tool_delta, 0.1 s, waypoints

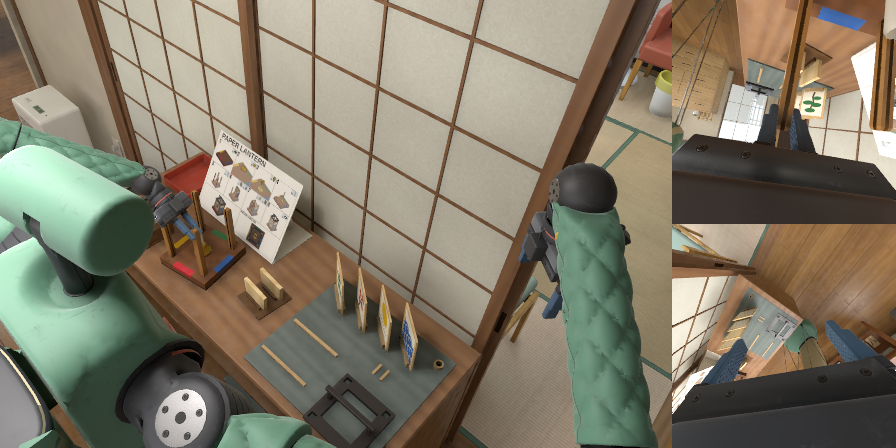R 372 711 570, 0 100 0, 9 0 -100, 110. L -378 1166 1094, 68 59 -44, 55 0 84, 17. Camera 1392, 3 71 70, 100 -4 0

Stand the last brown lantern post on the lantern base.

R500500500500501498500 L517500513500501500483
